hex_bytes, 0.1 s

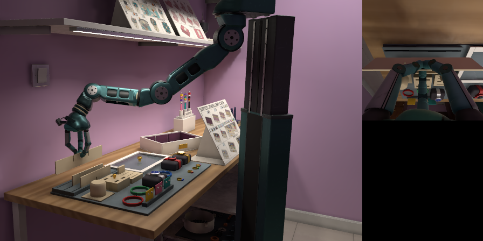R -386 371 1322, 5 100 -2, 81 -3 59, 0, tips 0 -6 152, 6 3 151, -10 6 152. Base. Camera 489, 0 17 98, 100 -2 0

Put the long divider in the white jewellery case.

7FC7FC790800800800F34800800800800800800800800800800800800
